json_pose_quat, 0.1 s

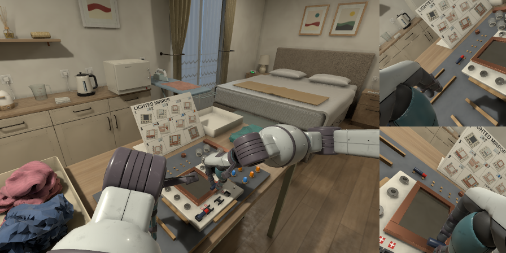R 655 -26 83, 3 -11 -99, 99 -10 4, 1, tips 22 42 153, 25 70 156, 9 55 79. L 648 277 172, 1 0 -100, -94 34 -1, 119, tips 21 12 152, 30 -128 154, 6 -128 154. Base. Camera 315 440 599, 65 -62 -44, -68 -73 2
{"right": {"position": [0.655, -0.026, 0.083], "rotation": [0.051, 0.740, 0.670, -0.026], "gripper": 0.001, "thumb": [0.022, 0.042, 0.153], "index": [0.025, 0.070, 0.156], "middle": [0.009, 0.055, 0.079]}, "left": {"position": [0.648, 0.277, 0.172], "rotation": [0.003, -0.576, 0.817, -0.002], "gripper": 0.119, "thumb": [0.021, 0.012, 0.152], "index": [0.030, -0.128, 0.154], "middle": [0.006, -0.128, 0.154]}, "base": [0.000, 0.000, 0.000]}

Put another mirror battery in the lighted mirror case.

{"right": {"position": [0.617, -0.030, 0.079], "rotation": [0.058, 0.740, 0.669, -0.037], "gripper": 0.000, "thumb": [0.022, 0.049, 0.151], "index": [0.026, 0.060, 0.153]}, "left": {"thumb": [0.022, 0.012, 0.152]}}
